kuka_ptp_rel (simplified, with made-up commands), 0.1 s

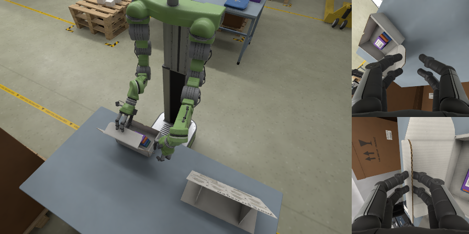R joints -27 -20 54 89 4 -88 -131, 584 -40 1051, 80 1 -61, -61 -1 -80, 0, tips 18 -9 147, 18 5 145, -18 5 145, -18 -9 146. L joints 13 19 64 27 81 -143 -78, 606 224 1043, 5 -39 -92, 65 71 -26, 34, tips 19 25 147, 18 -25 147, -18 -25 147, -18 25 147. Torso joints 761. Base. Camera 974 479 1959, -54 -25 -80, -45 89 2

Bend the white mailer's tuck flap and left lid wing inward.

R: PTP_REL {A1 -0.15, A2 -0.81, A3 -2.21, A4 0.73, A5 -3.47, A6 5.22, A7 -0.36}
R: SET_index({index_x 0.0, index_y -1.3, index_z -0.5})
R: SET_ring({ring_x 0.0, ring_y -1.0, ring_z 1.6})
L: PTP_REL {A1 0.41, A2 1.39, A3 -1.71, A4 -0.65, A5 1.79, A6 -0.30, A7 -3.18}
